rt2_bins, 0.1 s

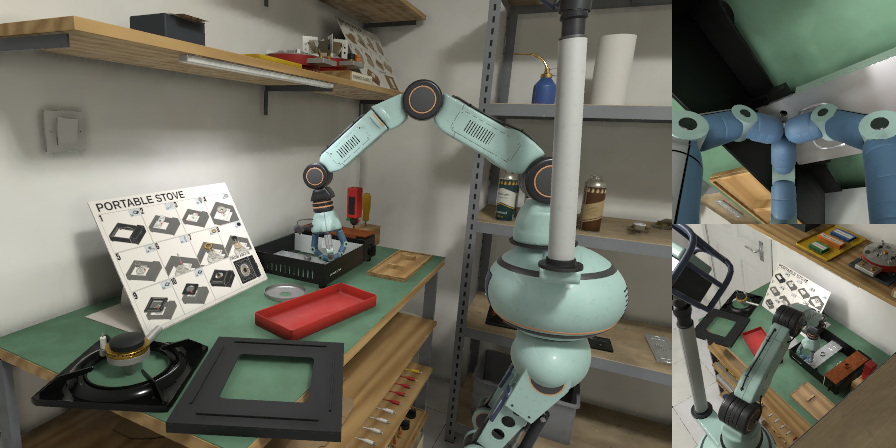R 513 171 50, -21 -1 -98, 49 -87 -10, 3, tips 0 -10 132, 9 5 132, -8 5 132. Base. Camera -72 1291 443, 45 -87 -22, -88 -46 4

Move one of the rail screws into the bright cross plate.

0 128 128 128 128 128 128 255 128 128 128 128 128 128 128 128 128 128 128 128
